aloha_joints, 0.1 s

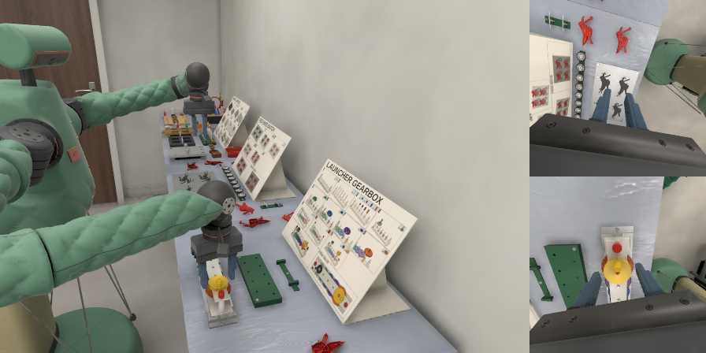R joints 63 91 -67 125 -92 86 -69, 540 -540 81, 0 0 -100, -97 -23 0, 60. L joints 99 38 -77 124 106 -101 0, 568 52 291, 0 0 -100, -100 -3 0, 25. Torso joints 575. Base. Camera 449 -1209 613, 27 89 -37, 96 -28 3
[1.720, 0.657, -1.347, 2.170, 1.844, -1.756, 0.007, 0.23, 1.095, 1.589, -1.163, 2.180, -1.613, 1.509, -1.208, 0.55, 0.575, 0.000, 0.000, 0.000]

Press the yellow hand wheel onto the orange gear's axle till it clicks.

[1.720, 0.657, -1.347, 2.171, 1.844, -1.756, 0.007, 0.23, 1.127, 1.591, -1.116, 2.181, -1.567, 1.573, -1.209, 0.55, 0.575, 0.000, 0.000, 0.000]
